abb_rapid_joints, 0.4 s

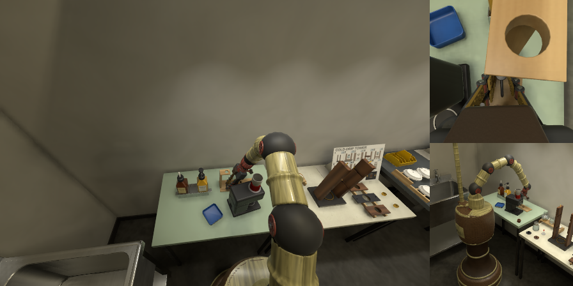R joints 8 39 29 81 37 45 -136, 631 34 818, -5 44 -90, 99 13 1, 28. Torso joints 247. Base. Camera 63 183 1745, 73 -7 -68, -9 -100 0
MoveAbsJ [8.3,39.1,28.5,80.6,37.2,45.4,-135.9], vmax, fine, tool0;
g_MoveTo 27.9;
Set_torso [247.5];
Set_base [0.0,0.0,0.0];

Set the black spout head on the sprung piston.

MoveAbsJ [8.5,38.3,28.1,80.8,36.7,46.2,-135.2], vmax, fine, tool0;
g_MoveTo 15.8;
